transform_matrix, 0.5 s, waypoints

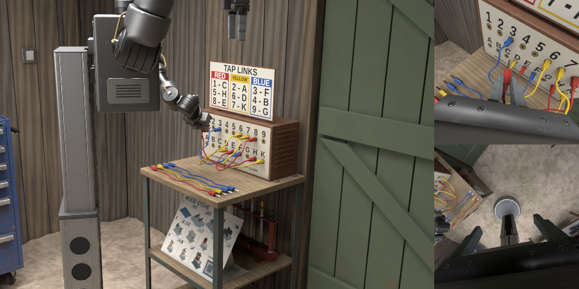R 379 -77 1444, 0 0 -100, 0 -100 0, 110. L 396 522 1012, 46 62 -64, 80 -59 0, 15. Base. Camera 0 -1576 1510, 20 94 -26, 98 -21 2
right matrix: 1.000 0.000 -0.001 0.379 0.000 -1.000 0.000 -0.077 -0.001 0.000 -1.000 1.444; gripper: 0.110
left matrix: 0.381 0.805 0.455 0.396 0.511 -0.593 0.622 0.522 0.771 -0.004 -0.637 1.012; gripper: 0.015
base: 0.000 0.000 0.000

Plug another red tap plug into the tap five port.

right matrix: 1.000 0.000 -0.001 0.379 0.000 -1.000 0.000 -0.077 -0.001 0.000 -1.000 1.443
left matrix: 0.469 0.685 0.557 0.409 0.444 -0.728 0.522 0.517 0.764 0.003 -0.645 1.018; gripper: 0.000
